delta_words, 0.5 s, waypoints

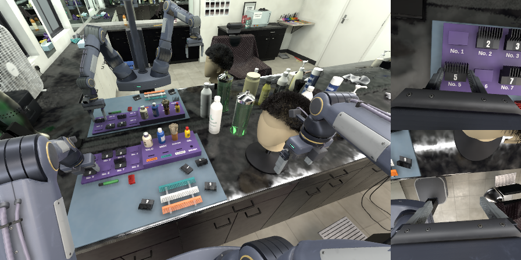R 316 438 314, 0 100 0, 96 0 29, 110. L -484 644 430, -8 96 26, 96 0 28, 55. Base. Camera 682, 0 67 74, 100 0 0

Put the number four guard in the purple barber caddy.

R right 0 L right 11 up 39 near 14 ccw 8 close 1 B500500500
